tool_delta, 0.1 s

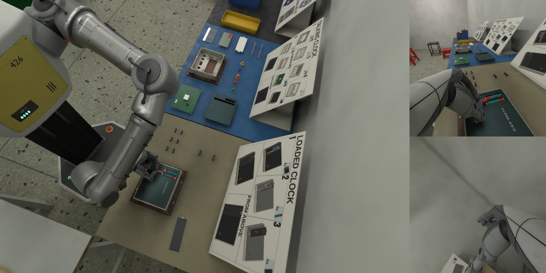R -334 390 -102, 98 14 15, 14 6 -99, 104, tips 9 -10 133, 25 112 135, 7 113 135, -11 113 131. L -130 749 195, 53 83 -17, -30 0 -95, 0, tips 18 -40 122, 19 -60 124, 7 -47 71, -11 -46 63. Camera 1585, 6 91 41, 100 -7 0

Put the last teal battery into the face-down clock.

R500500500500500500500 L496499504499500501501t500496499i501504499m500500500r500500500
